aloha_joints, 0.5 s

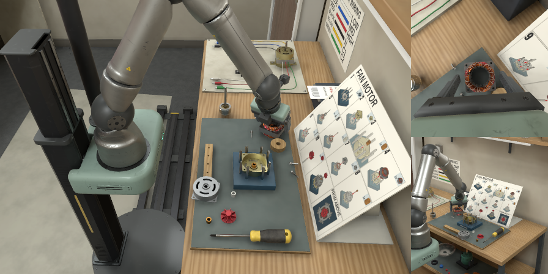R joints -24 25 -20 122 61 32 -103, 511 130 53, 23 36 -91, 85 -53 0, 92. Torso joints 470. Base. Camera 342 -717 802, -5 72 -69, 100 5 -2
[-0.423, 0.444, -0.355, 2.122, 1.056, 0.564, -1.801, 0.84, 0.470, 0.000, 0.000, 0.000]

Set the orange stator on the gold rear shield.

[-0.412, 0.468, -0.334, 2.117, 1.089, 0.547, -1.829, 0.57, 0.470, 0.000, 0.000, 0.000]
